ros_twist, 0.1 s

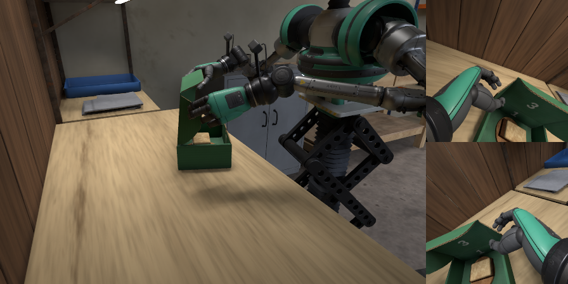R 519 -56 1027, 50 71 -50, 82 -58 -1, 28, tips 15 25 124, 24 69 125, 7 68 125, -10 40 66, -22 39 60. L 543 220 1025, 46 -74 -49, -85 -53 0, 28, tips 15 -25 125, 23 -69 125, 6 -68 125, -10 -40 66, -21 -39 59. Base. Camera 644 911 1241, -18 -90 -40, -98 20 -1

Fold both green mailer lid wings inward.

right_twist: {linear: {x: 0.000, y: 0.000, z: 0.000}, angular: {x: 0.00, y: 0.00, z: 0.00}}
right_gripper: {position: 0.028}
right_thumb: {thumb_x: 0.000, thumb_y: 0.000, thumb_z: 0.000}
right_index: {index_x: 0.000, index_y: 0.000, index_z: 0.000}
right_middle: {middle_x: 0.000, middle_y: 0.000, middle_z: 0.000}
right_ring: {ring_x: 0.000, ring_y: 0.000, ring_z: 0.000}
right_little: {little_x: 0.000, little_y: 0.000, little_z: 0.000}
left_twist: {linear: {x: 0.013, y: -0.005, z: -0.005}, angular: {x: 0.00, y: 0.00, z: 0.00}}
left_gripper: {position: 0.028}
left_thumb: {thumb_x: 0.000, thumb_y: 0.000, thumb_z: 0.000}
left_index: {index_x: 0.000, index_y: 0.000, index_z: 0.000}
left_middle: {middle_x: 0.000, middle_y: 0.000, middle_z: 0.000}
left_ring: {ring_x: 0.000, ring_y: 0.000, ring_z: 0.000}
left_little: {little_x: 0.000, little_y: 0.000, little_z: 0.000}
cmd_vel: {linear: {x: 0.001, y: 0.004}, angular: {z: -0.01}}
